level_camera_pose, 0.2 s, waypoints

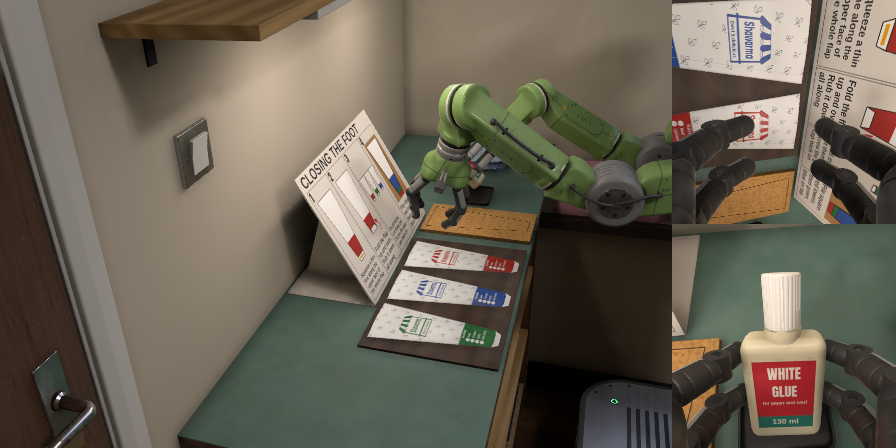R 289 710 1628, -59 77 27, 41 0 91, 52, tips 18 -34 146, 18 34 146, -18 34 146, -18 -34 146. L 156 639 1246, -20 95 24, -92 -26 29, 45, tips 18 30 147, 18 -30 147, -18 -30 147, -18 30 147. Base. Camera 1572, -3 46 89, 100 6 0
R572678657441577527541500591052t500500500i500500500m500500500r500500500 L539660561480595524408474529045t500500500i500500500m500500500r500500500 B500500500

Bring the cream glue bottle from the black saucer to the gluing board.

R575677656427560534542500591037t500518495i500473492m500474493r500527492 Lt500501500
